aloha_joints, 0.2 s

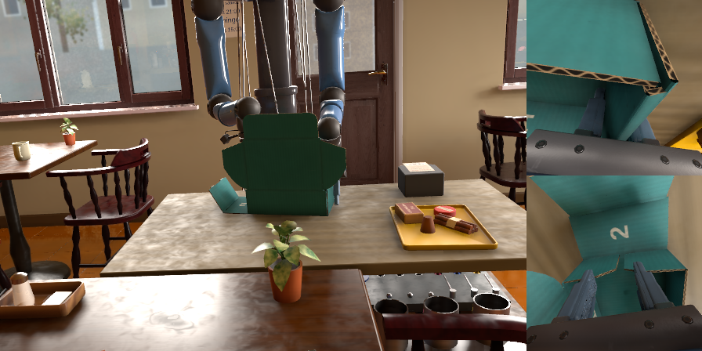R joints -24 2 98 -3 -97 -55, 436 -68 86, 8 -1 -100, -98 20 -9, 52. L joints -7 -4 91 -1 -61 -6, 498 169 27, 43 -4 -90, 21 98 5, 27. Torso joints 743. Base. Camera 1863 86 484, -96 -8 -26, -6 100 -7
[-0.116, -0.072, 1.589, -0.010, -1.072, -0.101, 0.29, -0.419, 0.041, 1.717, -0.047, -1.687, -0.953, 0.55, 0.743, 0.000, 0.000, 0.000]

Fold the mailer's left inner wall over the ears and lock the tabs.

[-0.138, -0.079, 1.597, -0.063, -1.044, -0.073, 0.28, -0.420, 0.039, 1.704, -0.049, -1.675, -0.952, 0.55, 0.742, 0.000, 0.000, 0.000]
